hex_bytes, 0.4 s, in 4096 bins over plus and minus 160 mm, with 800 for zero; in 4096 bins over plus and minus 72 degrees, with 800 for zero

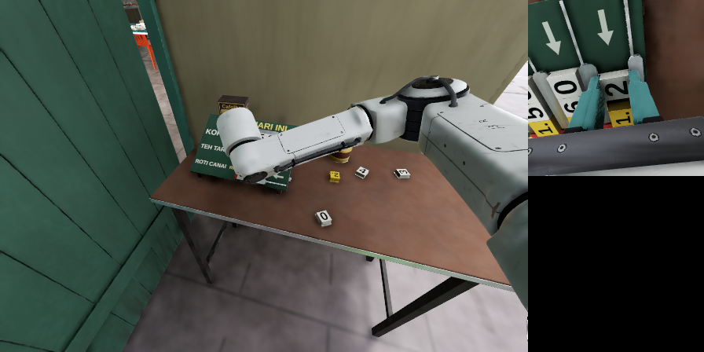R -17 407 458, 14 87 48, -23 50 -83, 31. Base. Head -49 43. Camera 475, 0 68 73, 100 0 0

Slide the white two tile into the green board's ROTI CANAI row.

73D80C8027FD7FA8077D5800800800800800
